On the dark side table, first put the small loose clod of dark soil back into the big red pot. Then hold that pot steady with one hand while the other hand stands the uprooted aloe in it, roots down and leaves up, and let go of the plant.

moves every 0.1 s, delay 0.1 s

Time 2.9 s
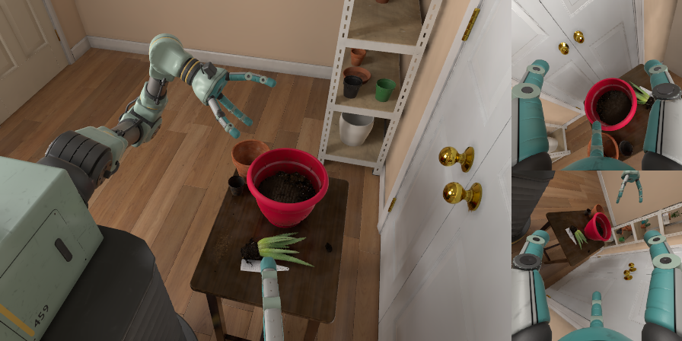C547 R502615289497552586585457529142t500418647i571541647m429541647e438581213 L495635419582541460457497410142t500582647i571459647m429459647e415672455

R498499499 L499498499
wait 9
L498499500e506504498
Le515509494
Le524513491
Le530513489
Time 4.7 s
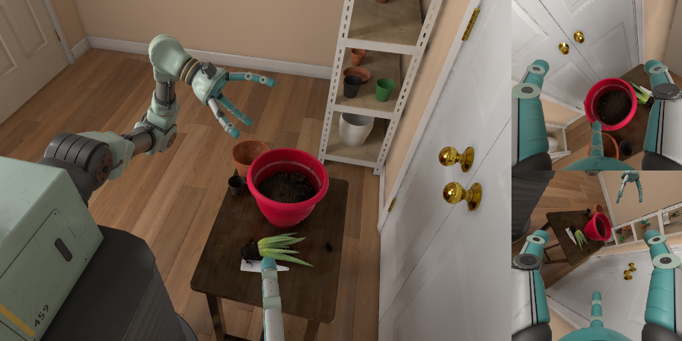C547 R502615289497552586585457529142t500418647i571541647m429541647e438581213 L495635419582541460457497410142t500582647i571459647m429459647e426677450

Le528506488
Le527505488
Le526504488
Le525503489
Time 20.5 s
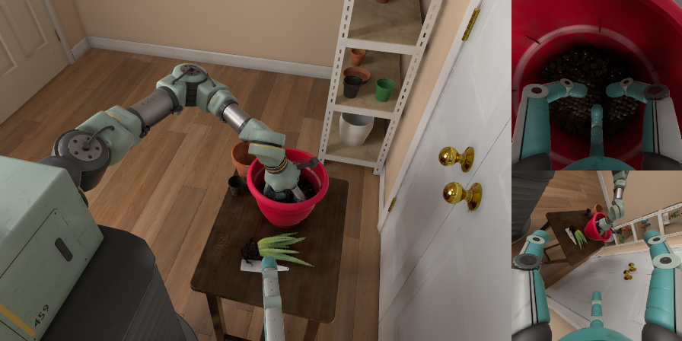C547 R502615289497552586585457529142t500418647i571541647m429541647e438581213 L523704414532594512558491419032t500524633i520488632m479488633e454639454

L499442499
L497440493501499502500t500508500i507496500m493496500
L496443481501497504500t500511505i515492510m486491510
L494456464502494508500t500521513i520489514m480488514
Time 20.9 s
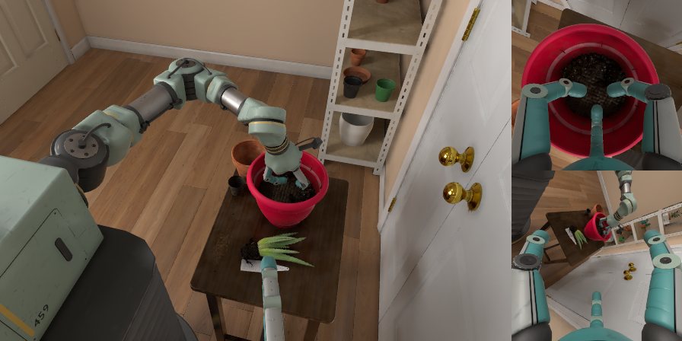C547 R502614289497552586585457529142t500418647i571541647m429541647e438581213 L523685413532594513558491419038t500527633i523486633m477487633e453635455

L493472449502491512500t500525512i524486512m476486512
L491486438503490515500t500528508i522487506m477487506e562491454
L490494433503489516500e561483449
Re502502501 L489496432504489516500e556475446
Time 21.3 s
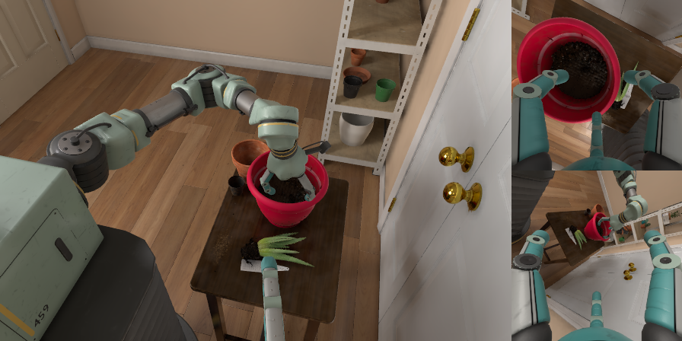C547 R502615289497552586585457529142t500418647i571541647m429541647e438581213 L521676397517597517566501425099t500557647i550471647m450471647e468634445

L489499433503488515500t500504500e550475443
L490508439503489515500t500502500e543483445
L491523449502490513500e534498451
Re504503502 L494539465502493510500e523518465
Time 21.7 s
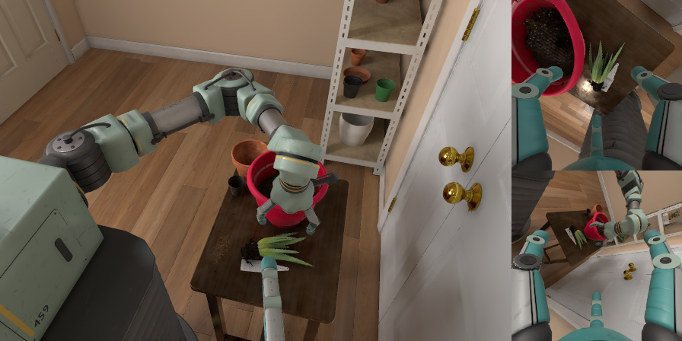C547 R502614289497552586585457529142t500418647i571541647m429541647e438581213 L517677376498598522573516434112t500564647i555468647m445468647e485626428

L496552483501496506500
L498555498
L499553506
L499544507
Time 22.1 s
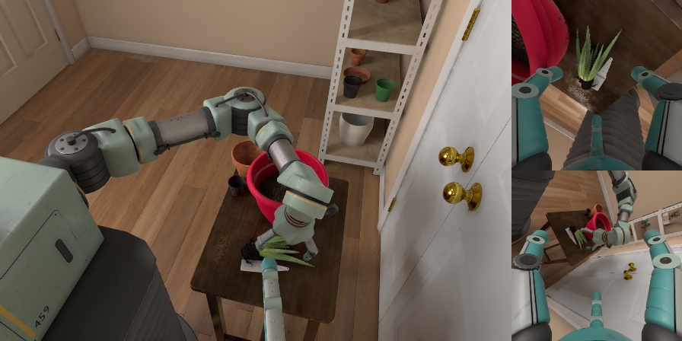C547 R502615289497552586585457529142t500418647i571541647m429541647e437581213 L516694370489597523575523438112t500564647i555468647m444468647e491633419

L499532505
L499519503
hold
L499502501
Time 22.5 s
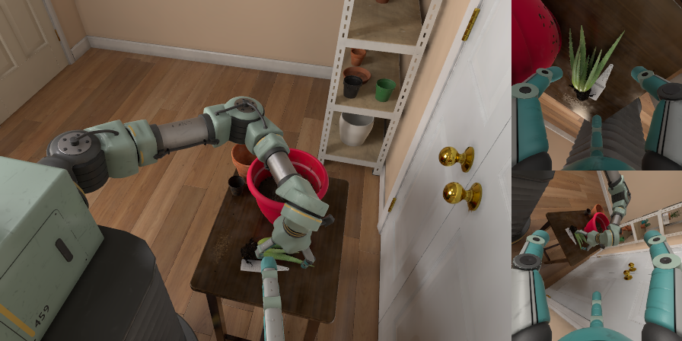C547 R502614289497552586585457529142t500418647i571541647m429541647e437581213 L516705371489597523575523438112t500564647i555468647m444468647e489641420

hold
hold
hold
hold
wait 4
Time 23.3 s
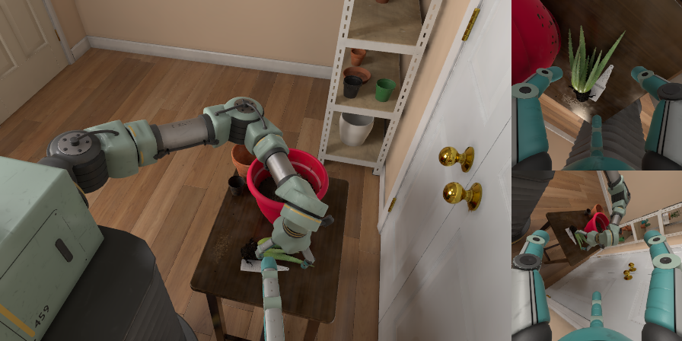C547 R502615289497552586585457529142t500418647i571541647m429541647e437581213 L516705372490597523575523438112t500564647i555468647m444468647e489641420

hold
hold
L499500501
L500502502
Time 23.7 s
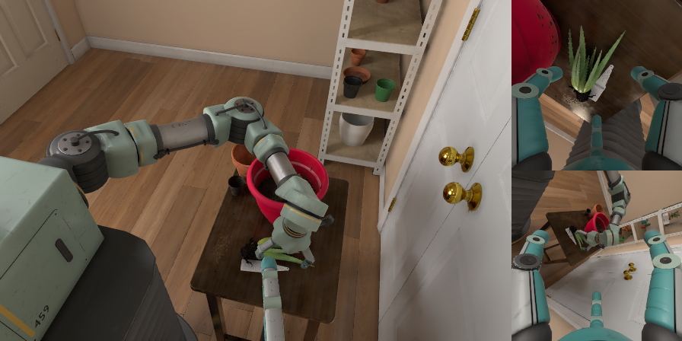C547 R502615289497552586585457529142t500418647i571541647m429541647e437581213 L516705372490597523575523438112t500564647i555468647m444468647e489641420

L501506504
L502509506
L502512509
L502514510
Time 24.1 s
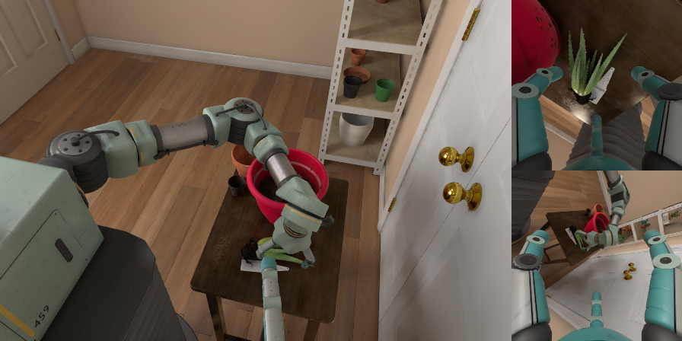C547 R502614289497552586585457529142t500418647i571541647m429541647e437581213 L516708373490597523575523438112t500564647i555468647m444468647e489642421

L502515510
L502516508
L502516507
L501516505500501500500
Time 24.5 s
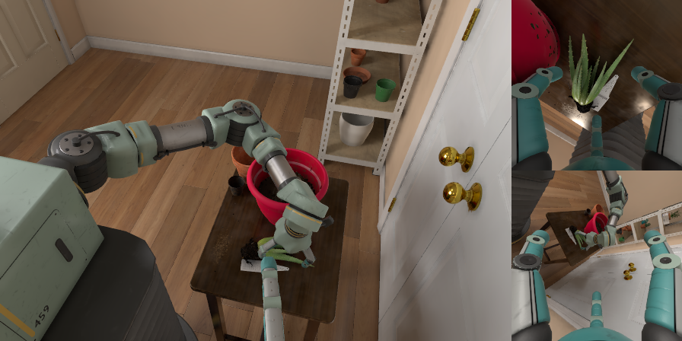C547 R502614289497552586585457529142t500418647i571541647m429541647e437581213 L517713376490597523575523438112t500564647i555468647m444468647e487645422

L500515504
L499516503
L499515502
L499513502
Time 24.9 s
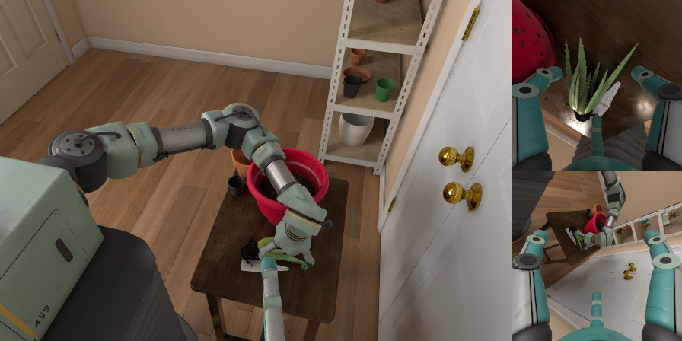C547 R502614289497552586585457529142t500418647i571541647m429541647e437581213 L518719378490597523575523437112t500564647i555468647m444468647e486647422

L499510501
L500506501
hold
hold
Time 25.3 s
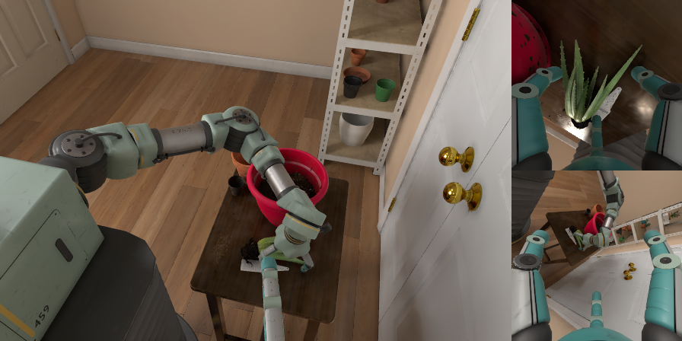C547 R502614289497552586585457529142t500418647i571541647m429541647e437581213 L518722378490597523575523437112t500564647i555468647m444468647e486650422

hold
hold
Lt500494500i497502500m503502500
hold
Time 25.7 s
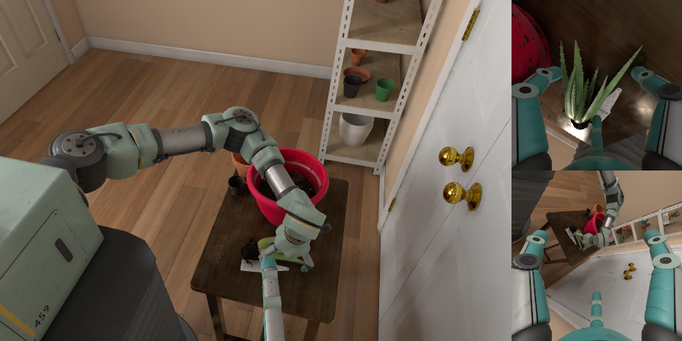C547 R502614289497552586585457529142t500418647i571541647m429541647e437581213 L518723378490597523575523437112t500564647i555468647m444468647e486650422

Li497502500m503502500
Li496502500m504502500
hold
Lt500499500i496502500m504502500
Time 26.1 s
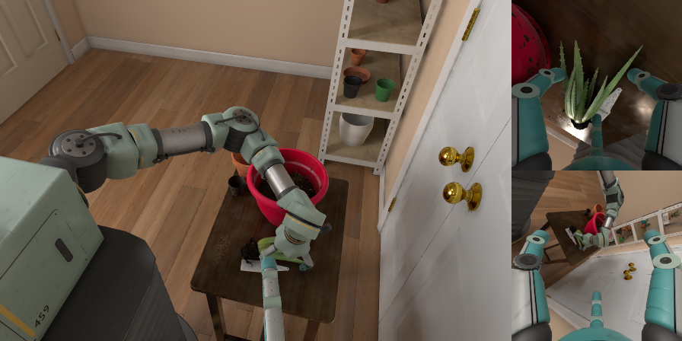C547 R502614289497552586585457529142t500418647i571541647m429541647e437581213 L518723378490597523575523437102t500558647i551471647m448470647e486650422

Lt500498500i496502500m504502500
Lt500497500i496502500
Lt500497500i496502500m504502500
Lt500497500i496502500m499500500
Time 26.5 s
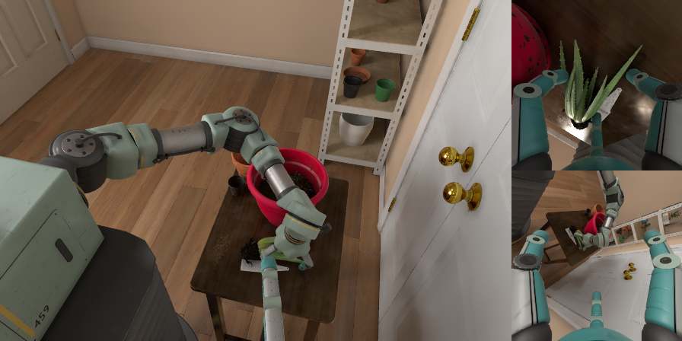C547 R502614289497552586585457529142t500418647i571541647m429541647e437581213 L518723378490597523575523437095t500556647i547473647m452472647e486650422

L499499500t500497500i496503500m499499500
Lt500497500i496503500
Lt500497500i496503500
Lt500497500i496502500
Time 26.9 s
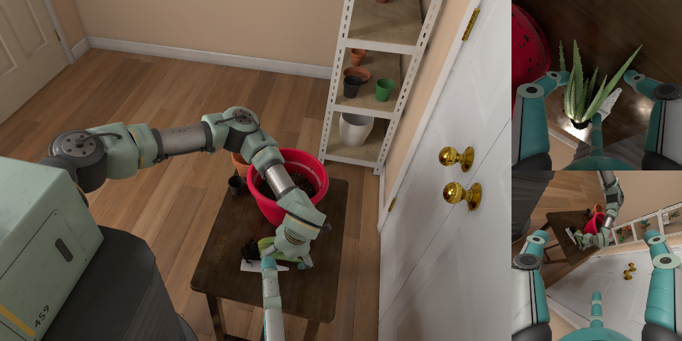C547 R502614289497552586585457529142t500418647i571541647m429541647e437581213 L518723378490597523575523437089t500553647i542476647m451472647e486650422

Lt500495500i496502499
Lt500495500i499501499
Lt500495500i500499500
Li493504500m507504500
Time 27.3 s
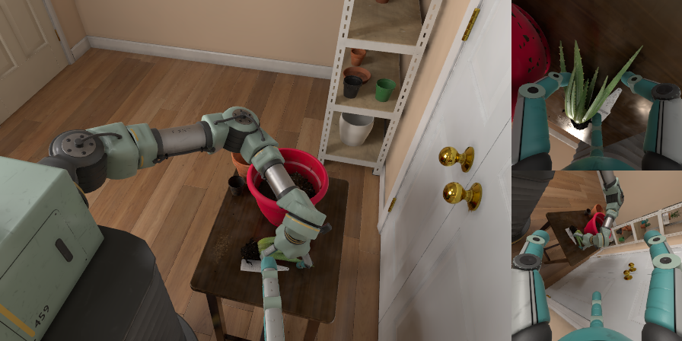C547 R502615289497552586585457529142t500418647i571541647m429541647e437581213 L518723378490597523575523437085t500548647i540477646m451472647e486650422

Lt500487498i480512496m519511498
Lt500479495i469519490m531518494
Lt500477494i468519488m531516493
Lt500474492i466521479m530510492
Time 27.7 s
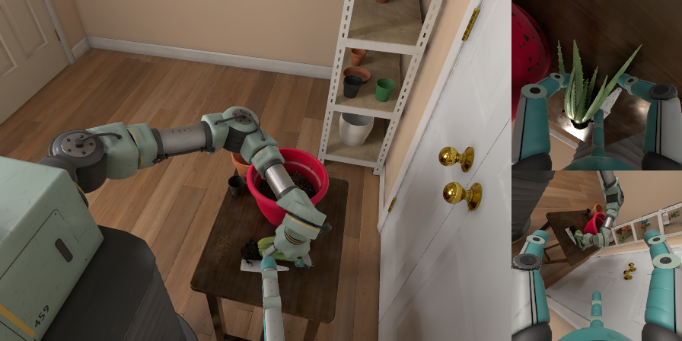C547 R502614289497552586585457529142t500418647i571541647m429541647e437581213 L518723378490597523575523437069t500541646i537477646m461483646e486650422

Lt500477492i468520479m526508492
hold
Li470521483m525505492
Li472522486m524501494
